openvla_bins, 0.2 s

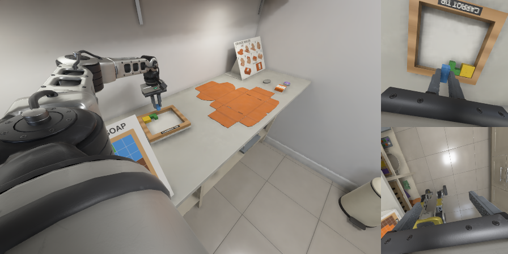R 414 117 25, 0 74 67, 66 50 -56, 110. L -176 -116 727, 1 74 67, -84 37 -39, 18. Base. Head 49 42. Camera 496, 0 -74 -67

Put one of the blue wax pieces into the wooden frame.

128 128 128 128 128 128 255 128 137 137 128 128 128 0 128 128 128 128 128
